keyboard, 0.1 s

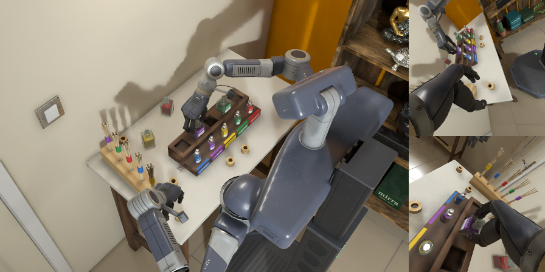R -11 1279 1000, 0 100 0, -64 0 -77, 39, tips 15 18 124, 24 72 126, 6 72 125, -10 43 56, -22 42 50. L -84 1235 634, 0 100 0, -42 -1 -91, 55, tips 15 -12 125, 24 -82 126, 6 -82 125, -10 -40 66, -22 -39 59. Base. Camera 1382, 1 80 60, 100 -1 0

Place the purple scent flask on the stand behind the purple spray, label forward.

R> f1 x14 thumb -1 -8 2 index 0 4 1 middle 0 4 1
